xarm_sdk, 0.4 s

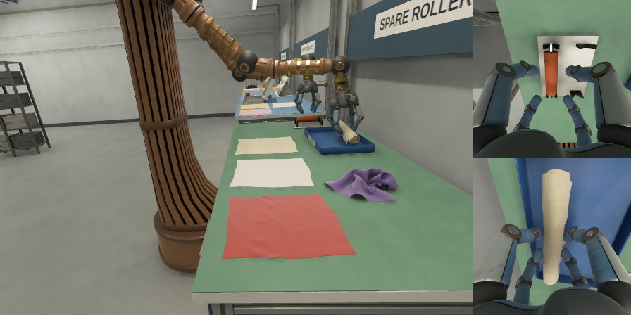R 847 -291 886, 16 0 -99, -70 70 -12, 47, tips 0 -35 179, 33 6 178, 5 32 178, -35 -4 179. L 752 122 912, 0 0 -100, 70 -71 0, 80, tips 0 50 180, 50 0 179, 0 -50 179, -50 0 179. Base. Camera 436 -1435 1186, -9 93 -34, 100 7 -7
right.set_servo_cartesian([847.4, -290.9, 886.1, -173.3, 6.3, -134.0])
right.set_gripper_position(206)
right.move_thumb(0.0, -35.1, 179.5)
right.move_index(33.2, 6.4, 178.3)
right.move_middle(4.7, 31.7, 178.0)
right.move_ring(-35.0, -3.7, 178.8)
left.set_servo_cartesian([752.0, 122.3, 911.7, -179.8, -0.1, 44.7])
left.set_gripper_position(348)
left.move_thumb(0.0, 49.7, 179.5)
left.move_index(49.8, 0.2, 179.2)
left.move_middle(-0.2, -49.9, 179.0)
left.move_ring(-49.6, -0.2, 178.7)
base.move(0.0, 0.0, 0.0)

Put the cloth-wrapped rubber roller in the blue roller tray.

right.set_servo_cartesian([847.1, -290.6, 866.4, -172.9, 6.9, -134.0])
right.set_gripper_position(141)
right.move_thumb(0.0, -20.4, 173.4)
right.move_index(14.3, 0.2, 170.4)
right.move_middle(-0.1, 14.7, 170.5)
right.move_ring(-14.5, 0.0, 170.2)
left.set_servo_cartesian([751.8, 120.5, 904.0, -180.0, -0.1, 44.7])
left.set_gripper_position(340)
left.move_thumb(0.0, 49.0, 179.1)
left.move_index(49.1, 0.2, 178.9)
left.move_middle(-0.2, -49.4, 178.5)
left.move_ring(-48.6, -0.2, 178.8)
base.move(0.0, 0.1, 0.0)
